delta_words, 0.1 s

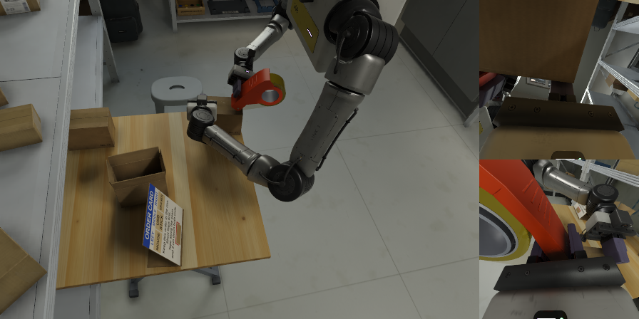R 69 809 882, -3 2 -100, -92 -38 2, 30. L -63 845 880, -2 30 95, -100 0 -2, 0. Base. Camera 1079, 6 80 60, 100 -7 0

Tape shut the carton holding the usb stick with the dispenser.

R right 18 down 2 tipleft 4 close 30 L right 2 down 3 near 1 tipaway 0 open 1 B500500500
